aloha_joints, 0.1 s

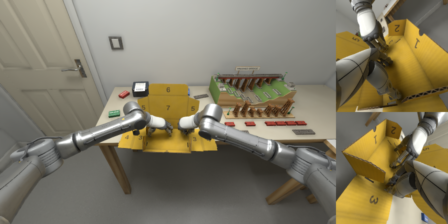R joints 42 43 -54 109 47 -57 -18, 645 -116 883, 34 -15 -93, 23 97 -7, 0, tips 17 41 134, 25 55 135, 7 56 135, -12 56 131. L joints 49 36 -58 98 67 -53 -24, 641 31 867, 16 -1 -99, -13 99 -3, 94, tips 10 4 134, 26 -106 135, 7 -106 135, -11 -107 132. Torso joints 773. Base. Camera 136 -1 1480, 75 -2 -66, -2 -100 0
[0.863, 0.622, -1.018, 1.702, 1.161, -0.931, -0.423, 0.91, 0.010, 0.004, 0.134, 0.026, -0.106, 0.135, 0.007, -0.106, 0.135, -0.011, -0.107, 0.132, 0.727, 0.748, -0.950, 1.895, 0.824, -0.992, -0.309, 0.00, 0.017, 0.041, 0.134, 0.025, 0.055, 0.135, 0.007, 0.056, 0.135, -0.012, 0.056, 0.131, 0.773, 0.000, 0.000, 0.000]

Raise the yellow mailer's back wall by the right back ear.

[0.859, 0.611, -1.031, 1.683, 1.142, -0.932, -0.414, 0.76, 0.010, 0.000, 0.134, 0.024, -0.105, 0.136, 0.007, -0.105, 0.135, -0.011, -0.107, 0.132, 0.778, 0.739, -0.943, 1.804, 1.031, -1.021, -0.350, 0.00, 0.018, 0.067, 0.123, 0.022, 0.044, 0.130, 0.006, 0.051, 0.133, -0.011, 0.050, 0.129, 0.772, 0.000, 0.000, 0.000]
